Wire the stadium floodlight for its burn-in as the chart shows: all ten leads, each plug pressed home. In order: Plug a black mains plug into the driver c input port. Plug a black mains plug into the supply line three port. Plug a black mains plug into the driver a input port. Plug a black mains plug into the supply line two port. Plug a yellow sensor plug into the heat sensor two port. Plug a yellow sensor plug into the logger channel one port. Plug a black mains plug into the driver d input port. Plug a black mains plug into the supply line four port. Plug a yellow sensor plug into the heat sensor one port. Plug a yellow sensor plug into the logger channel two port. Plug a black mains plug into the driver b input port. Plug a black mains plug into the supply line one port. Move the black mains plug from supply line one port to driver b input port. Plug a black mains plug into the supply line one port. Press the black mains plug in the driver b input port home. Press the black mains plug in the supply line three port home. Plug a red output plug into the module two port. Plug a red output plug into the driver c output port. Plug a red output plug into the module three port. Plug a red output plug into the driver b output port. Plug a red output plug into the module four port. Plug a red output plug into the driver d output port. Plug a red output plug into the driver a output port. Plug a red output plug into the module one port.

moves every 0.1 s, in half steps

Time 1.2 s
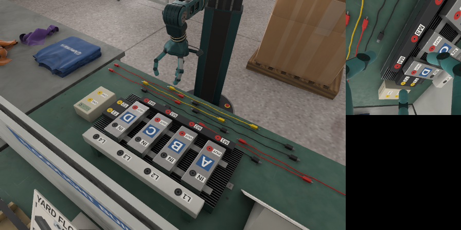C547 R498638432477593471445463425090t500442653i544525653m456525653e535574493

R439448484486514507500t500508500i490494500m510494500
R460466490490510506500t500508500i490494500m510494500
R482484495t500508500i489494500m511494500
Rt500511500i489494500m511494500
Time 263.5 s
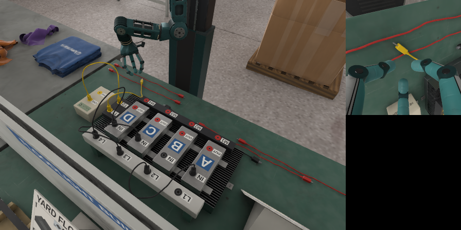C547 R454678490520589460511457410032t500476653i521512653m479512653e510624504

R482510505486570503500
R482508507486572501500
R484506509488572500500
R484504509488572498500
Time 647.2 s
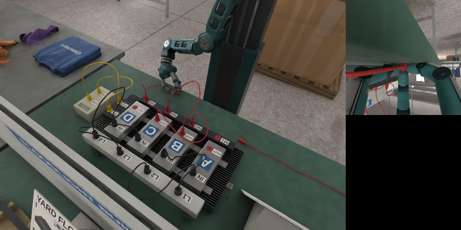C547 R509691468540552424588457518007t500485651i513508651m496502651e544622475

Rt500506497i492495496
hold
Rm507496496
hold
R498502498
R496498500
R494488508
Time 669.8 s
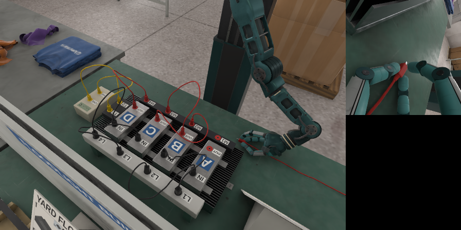C547 R581690388430552549528457586016t500485653i515508653m486508652e591622420

Rt500499500i494497499m499500500
Rt500499500i495497499
Ri495497500
Ri496498500
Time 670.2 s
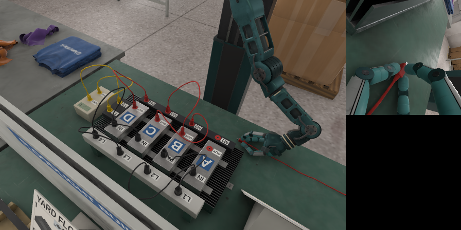C547 R581690388430552549528457586011t500485652i509505653m486508652e591622420

Ri496498500
Ri495497500
Rt500501500i497499499m501499500
Rt500505498i495497496m505497498
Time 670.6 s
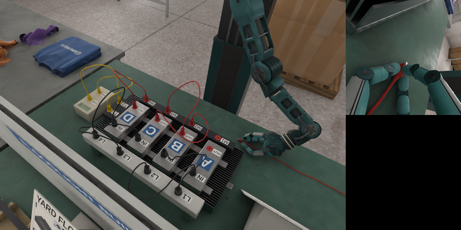C547 R581690388430552549528457586008t500485652i505503652m486508652e591622420

Rt500508496i492495493m509495495
R496506502m509495495
R498498500i494496496
R504488496m509495496
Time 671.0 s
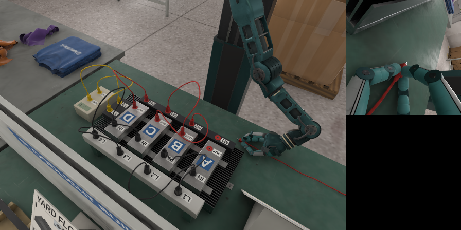C547 R581690388430552550528457585005t500486651i503502650m487507651e590623421

R512478490t500507497
R519470487t500505498i499499499m506496497
R519468487i499499500m506496497
R514476491m506496497
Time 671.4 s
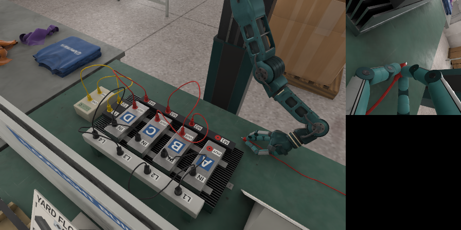C547 R585684385430552549529457586006t500486652i504502650m487507651e592622420

R508488494m506496497
hold
hold
hold
Rt500511495i493496496m512492493
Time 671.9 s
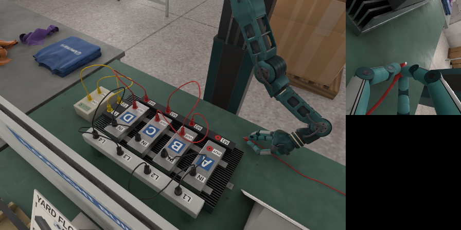C547 R585684385430552549529457586006t500486652i503502651m487508651e593621419

Rt500518490i485491489m521487486
Rt500520488i481489485m524485482
Rt500520488i482490486m524485482
Ri483490487m524485482
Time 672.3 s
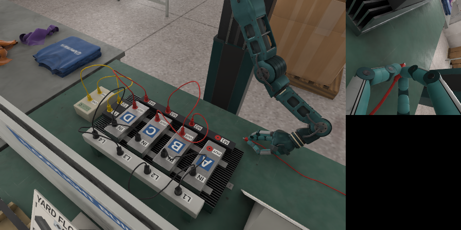C547 R585684385430552549529457586003t500487651i502501650m488507651e593621419

Ri484491487m523485482
Rm523485482
Rm523485482
Ri484491488m523485482
R498498500496498500500m523484482
R496494502490496498500i485491488m523484482
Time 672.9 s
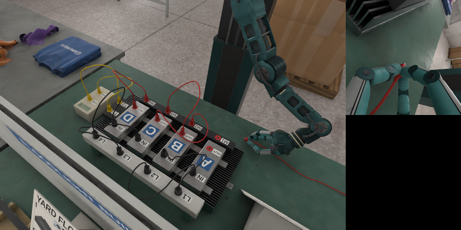C547 R585684385430552549528458586003t500487651i502501650m488507651e592621420

R492488506486496495500m523484482
R488484512484496495500i485491489m523484482
R481480517482496493500m523484482
R477476521482498491500t499522486i484490487m525483480
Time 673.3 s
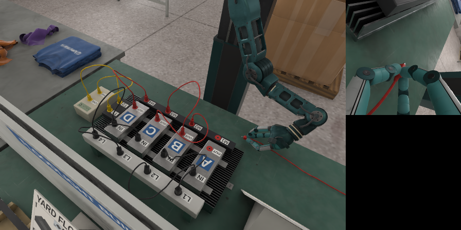C547 R583681386431560540524467591003t500487651i502501650m488507651e585630430

R473470525480500489500t499524485i480489484m528481477
R469470527480504489500t499527482i477487480m530480473
R463470529481508485500t499528481i476486479m532479471
R459468528479510481500t499528481m532479471
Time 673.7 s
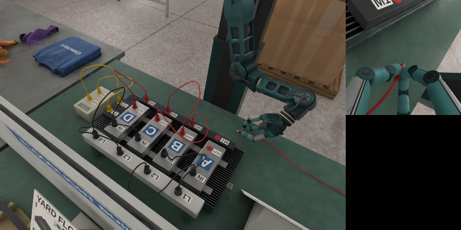C547 R578676391437570533523477595002t500487651i501501649m488507650e575636441

R455466528477514475500t499528481i477487480m532479471
R455466526473518471500t499528481m532479471
R453462520469524467500t499528481m532478471
R451458514463530465500t499528481m531478471
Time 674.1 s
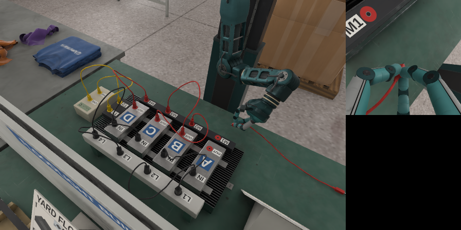C547 R569669396456586524530489595002t500487651i501501649m488507650e564640452

R454456504457538466500t499526483i480488484m529479474
R458454494455542472500t499521487i486492490m524482480
R461456484455548480500t499524484i483490486m527480476
R461458476457552486500t499527481i479488482m530479472
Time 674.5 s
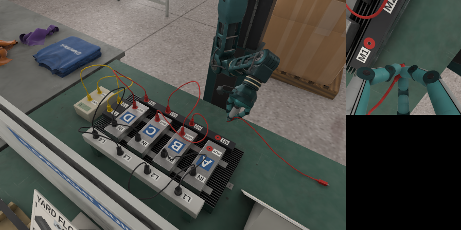C547 R560659395484599501558509581002t500487651i501501650m488507651e559641460

R459462466456554494500t499528480i478487481m532478470
R460466458458556498500t499528480m532478470
R460472450460558498500t499528481m532478470
R458480444462558499500t499528481i479488482m532478470
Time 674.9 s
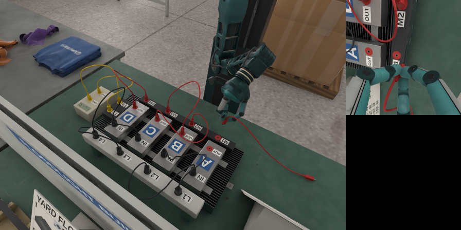C547 R551652386484596477585525545002t500488651i501501650m488507650e559641458

R457492434466560495500t499528481m532478470
R457504428470558491500t499528480m532477469
R457516430476552487500t499526483i482490486m529479473
R462524442485542485500t499528480i479488483m532477469
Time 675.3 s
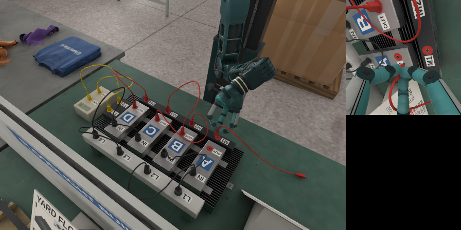C547 R542652372478591465597525502002t500488651i501501650m488507650e561639447

R473530463490526488500t499528480m532477469
R485530481496514492500t500526483i472484472m532482474
R494520494
Rt500521487i477487479m527485480
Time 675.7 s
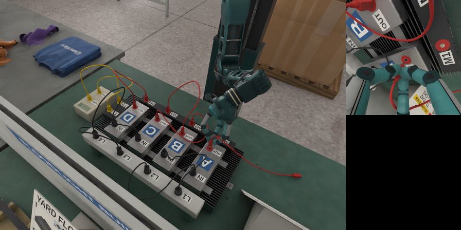C547 R538658366479591465598518488001t500488651i501500649m488507650e560639443

Rt500518490i481489483m523487484
hold
R500502500
R500506500506500496500
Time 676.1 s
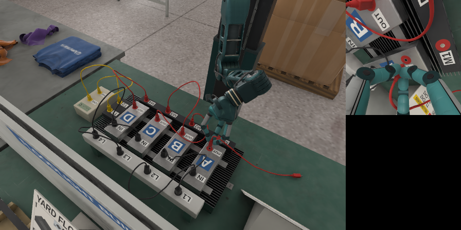C547 R538658366479591465598518488002t500487651i501500649m488507651e560639443

R500512498512500492500
R500512498
R500512498
R500512500
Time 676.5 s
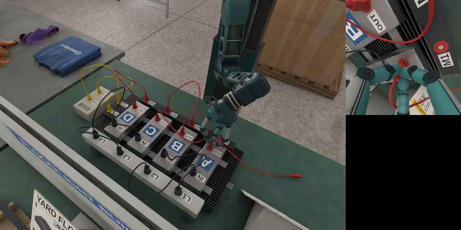C547 R538660366482594470598516489002t500487651i499499648m488507651e560638440

R500510500
R500508500t500522487i480489482m527485481
R498508498t500525485i478487479m529483477
Rt500527482i475486474m532481473
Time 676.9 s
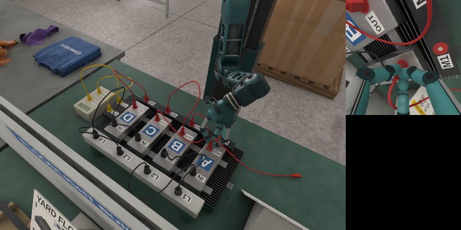C547 R538661366482593470598516489002t500487651i499499648m488507651e560638441

hold
Ri475486475
R498512498
R500522498
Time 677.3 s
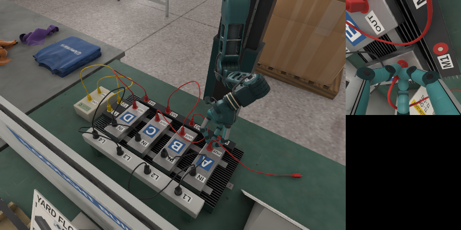C547 R538662366482593470598516489002t500487651i499499647m488507650e560638441

R500524498
hold
R498508498i478487477m529483475
R498508498502500498500t500495502i507504506m495503503
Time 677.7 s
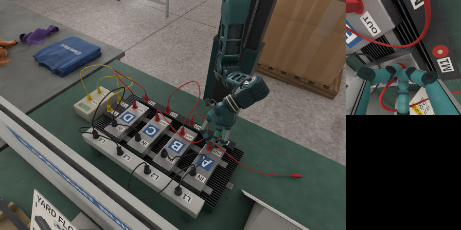C547 R539664366482593469598516489001t500489650i497498646m490506649e560638442

Rt500505497i498499499m508495496
Rt500516491i485491488m521488486
Rt500526482i475486474m533481472
Ri476486476
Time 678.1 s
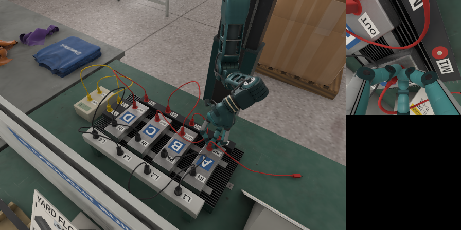C547 R539665367482594471598515489002t500488650i496498646m490506650e560638442

R498500498t500523486i480488480m529483476
R498496498498500502500t500511493i495497493m516491488
R498496500t500495500i516509504m498501499
Rt500488502i525514507m490506502
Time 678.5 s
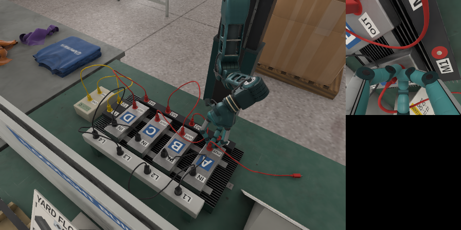C547 R539664367482594470598516489002t500488650i497498645m489506650e560639443

R500496498498500500500t500489503
Rt500491503m491505503
R500496500t500497501
R500494500m498501500
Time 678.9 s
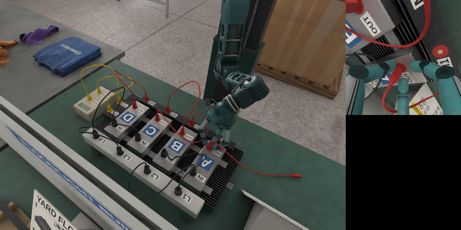C547 R539664366482593469598516489030t500476653i519511652m480512653e560639443

R500494500
R500494500
R498494498
R498494498
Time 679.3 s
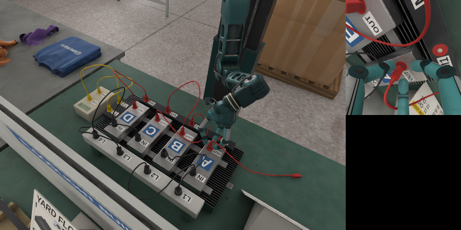C547 R539662366482593469598516489031t500476653i520512652m479512652e560638442

R498496496
R498498496
R496498496
R496498496
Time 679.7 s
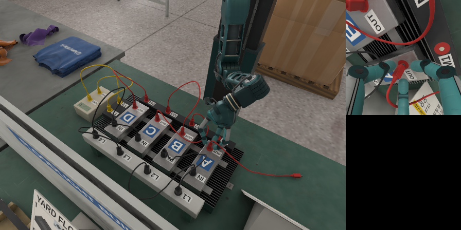C547 R538662366482593469598516489031t500476653i520512652m479512652e560638441

R496500496
hold
R498500498
hold
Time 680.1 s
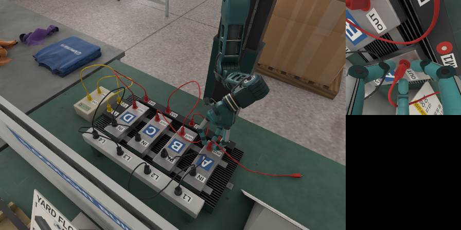C547 R538662365482593469598516489031t500476653i520512652m479512652e560638440

hold
hold
R498500502500482500500
R496500502500464500500t500503500i498499500m502499500
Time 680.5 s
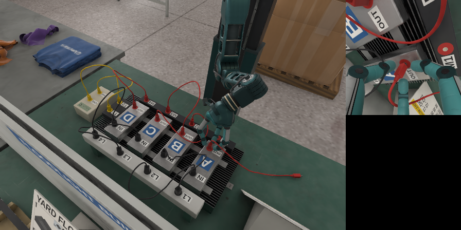C547 R537662365484593468599516497031t500476653i520512652m479512652e560638442

R496500504500472500500t500505500i496498500m504498500
Rt500505500
Rt500505500i496498500m504498500
Rt500505500i496498500m504498500
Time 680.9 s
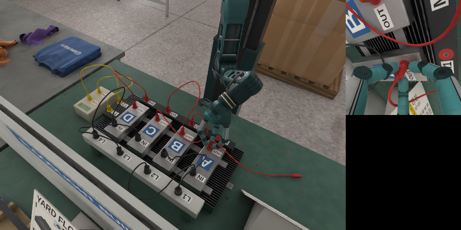C547 R537662365487593467599515506021t500482653i516509652m483510652e559639445

Rt500505500i496498500m504498500
Rt500505500i496497500m504498500
Rt500503500i496497500m504498500
Rt500500499i495497500m499500500
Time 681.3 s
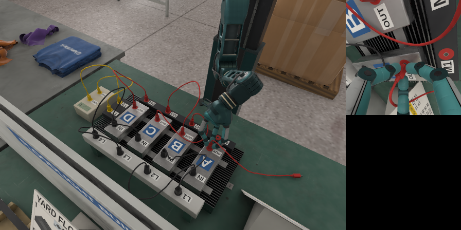C547 R537662365487593467599516505013t500486653i512507653m485508653e559639445

Ri495497500
Ri495497499
Ri495497500
Rt500501500i498499499m503498499
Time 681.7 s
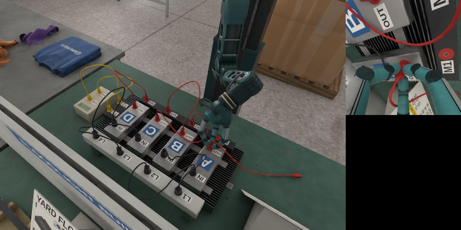C547 R537662365487593467599516505010t500485652i506504653m484509653e559639445

R500500500t500504499i495497497m507496497
Rt500506498i494496495m509495496
Rt500505498i495497497m507496497
Ri495497497m507496496
Ri496498497
Rt500505497
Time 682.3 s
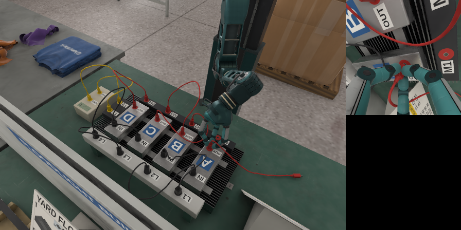C547 R537662365487593467599516505007t500486652i505503651m486508652e559639445

hold
hold
R502502504492498504500t500507496i494496496m510494495
R502506506488498506500t500514493i486491490m518489489
R502504506490500506500t500521488i477487482m527484481
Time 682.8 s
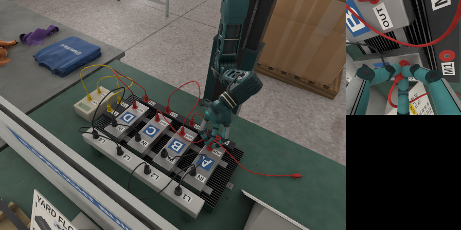C547 R537662366485591462598518505005t500487651i504502650m487508652e559640448

Rt500524485i475485478m530483477
R500502500t500525484i474485477m531482475
Ri475485478
Rt500526482i473484475m533481472
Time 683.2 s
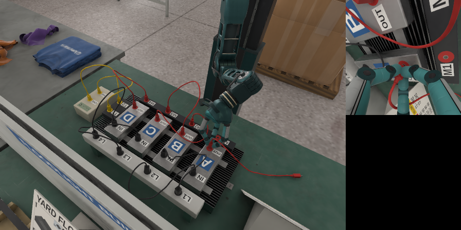C547 R538662366484591461598519505003t500488651i503502650m487507651e559640450

hold
R498502498
R498504498504500496500
R498506498506500494500
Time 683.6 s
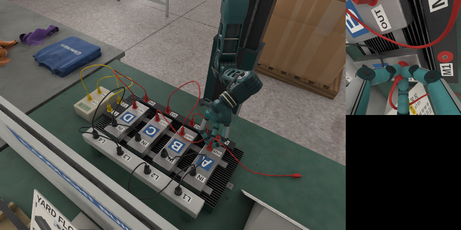C547 R538662366486591462598517505003t500488651i502501649m487507651e559640449

R498508496506500494500
R498510498
R498510498504500498500i474485476
hold
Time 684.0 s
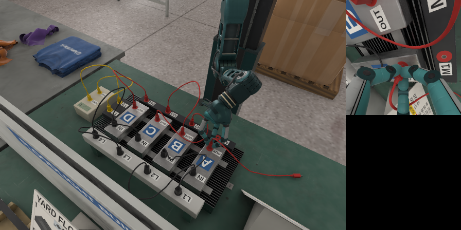C547 R538663366488593464599515506002t500488650i502501649m487507651e559640448

hold
R498512498i475485477m533480471
R498516496
R498520496
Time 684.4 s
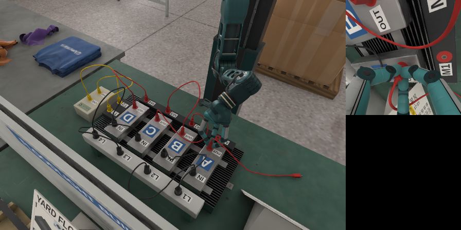C547 R538663366487592464599516505002t500488650i502501649m487507651e559640447

R498520496
Rt500526482i476486478m533480471
hold
Ri477486479m533480471
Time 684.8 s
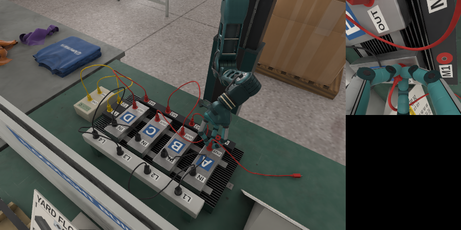C547 R538664366487593464599515506002t500488650i502501649m487507651e559640448

Rm533480471
Ri477486480m533479471
R498506498m533479471
R500500500m533479471
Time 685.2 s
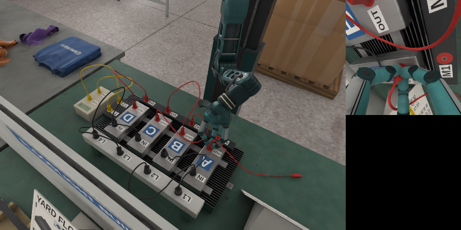C547 R538664366488593465599515506002t500488650i502501649m487507651e559640448

R500498500m533479471
R500496500m533479471
Rm533479471
Rt500527482m533479471
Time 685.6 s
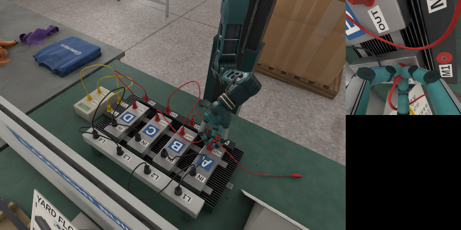C547 R538664366488593465599515506002t500488650i502501649m487507651e559640448

Rm533479471
Rm533479470
Ri477486480m533478470
Ri477486480m533478470
R500496500i477486480m533478470
R500494502i478487480m533478470
Rt499527481i478487480m533478470
Rt499527481m533478470
Rt499527481i478487481m533478470
Rt499527481i478487481m533478470
R500496500t499527481i478487481m533478470
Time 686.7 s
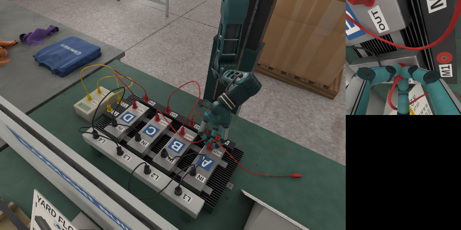C547 R538664366488593465599515506002t500488651i502501649m487507651e559640448

R500504500t499527481i478487481m533478470
R500510500t500519489i485491489m523484483
R500506500t500505498i496498498m506496497
R500502500t500499500i501500500m499500500
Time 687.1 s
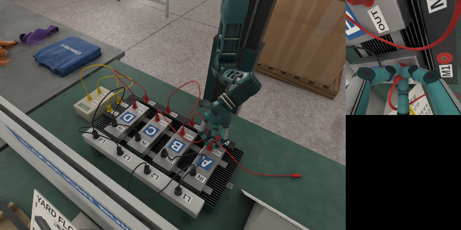C547 R538664366487593464599515505002t500488651i502501649m487507651e559640448

Rt500499500i501501500
Rt500498499i502501499m499501499
Ri502501500
Rt500494500i509505501m496503500
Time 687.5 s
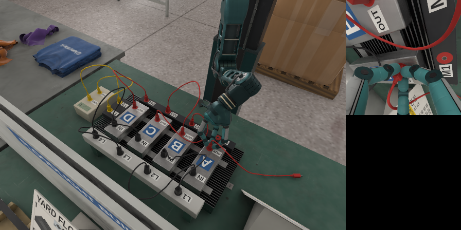C547 R538664366488593465599515506008t500485651i504502649m485509651e559640448

Rt500492501i513508502m494503501
Rt500494501i512507502m495503501
R500504500t500499501i508505502m499501501
Rm502499501
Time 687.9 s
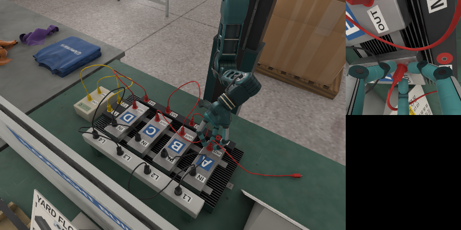C547 R538664366488593465599515506025t500478652i515509651m480512652e559640448

hold
Ri504502502
hold
hold
